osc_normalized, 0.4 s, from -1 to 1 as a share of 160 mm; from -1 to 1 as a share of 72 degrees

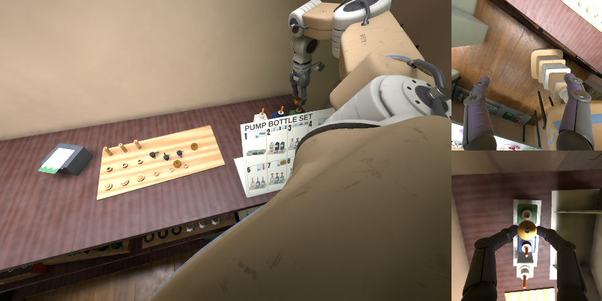R 247 -732 998, -16 -20 -97, -78 62 0, 25, tips 0 -21 146, 0 21 146. L 355 311 1280, 0 0 -100, 0 -100 0, 126, tips 0 75 146, 0 -74 147. Base. Head -48 53. Camera 65 -58 1469, 40 -44 -80, -74 -67 0

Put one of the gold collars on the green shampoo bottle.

[-0.006, 0.000, -0.009, 0.000, 0.000, 0.000, 0.83, 0.000, 0.000, 0.000, 0.000, 0.000, 0.000, 0.000, 0.001, -0.001, 0.000, 0.000, 0.000, -1.00, 0.000, 0.000, 0.000, 0.000, 0.000, 0.000, 0.000, 0.000, 0.000, 0.000, 0.000]
